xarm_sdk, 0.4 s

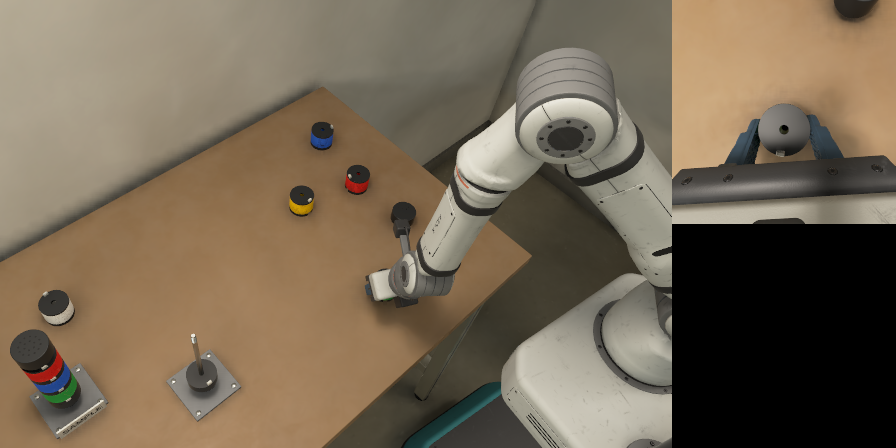R 418 230 22, 42 -12 -90, -28 -96 0, 52. Camera 33 712 1009, 45 -39 -80, -56 -83 9
arm.set_servo_cartesian([417.7, 230.2, 22.3, 179.9, -26.1, -16.1])
arm.set_gripper_position(401)

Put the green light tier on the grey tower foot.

arm.set_servo_cartesian([417.0, 229.8, 28.8, 179.9, -26.1, -16.1])
arm.set_gripper_position(299)
